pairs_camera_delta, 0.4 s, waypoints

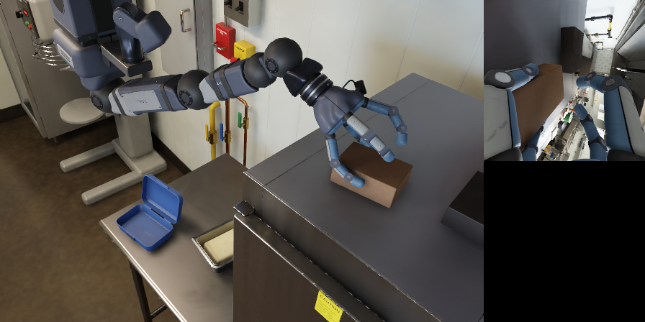R 250 -11 733, 69 71 -12, -20 2 -98, 83, tips 0 -63 146, 36 0 144, 0 36 144, -63 6 147. Base. Camera 1332, 2 -76 -65

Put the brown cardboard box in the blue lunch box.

position x=-7 y=-35 z=-24 rotation rx=-2.4 ry=+1.8 rz=-2.2 grip=-26 thumb thumb_x=+0 thumb_y=+17 thumb_z=-1 index index_x=-9 index_y=+0 index_z=-2 middle middle_x=+0 middle_y=-9 middle_z=-2 ring ring_x=+21 ring_y=-11 ring_z=-1 | base forward=+0 left=+0 turn_left=+0.0
